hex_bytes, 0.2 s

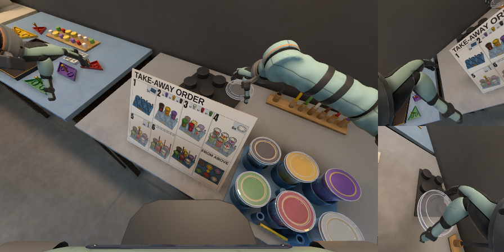R 183 393 419, 0 100 1, -25 -1 97, 81, tips 14 -17 100, 18 90 101, 3 102 98. L -294 259 308, 1 100 0, -24 0 -97, 81, tips 13 24 95, 18 -102 96, 3 -103 97. Base. Head 0 52. Camera 584, 0 83 56, 100 0 0

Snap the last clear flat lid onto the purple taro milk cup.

8177AA7858007FA7E2000800800800800800800800800800800800800800800800000800800800800800800800800800800800800800800
